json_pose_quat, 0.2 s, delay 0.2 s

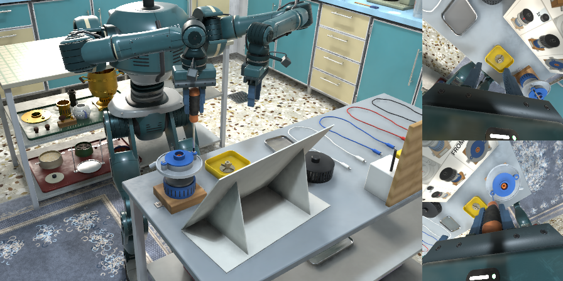R 461 -7 294, 1 0 -100, -20 -98 0, 29. L 391 224 252, 0 -1 -100, 70 -72 1, 47. Base. Camera 1437 -393 822, -78 35 -51, 40 92 2
{"right": {"position": [0.461, -0.007, 0.294], "rotation": [0.001, 0.995, -0.098, 0.004], "gripper": 0.029}, "left": {"position": [0.391, 0.224, 0.252], "rotation": [0.006, 0.926, 0.377, -0.002], "gripper": 0.047}, "base": [0.000, 0.000, 0.000]}

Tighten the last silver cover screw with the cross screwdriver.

{"right": {"position": [0.458, -0.009, 0.290], "rotation": [-0.001, 0.835, -0.550, 0.002], "gripper": 0.000}}
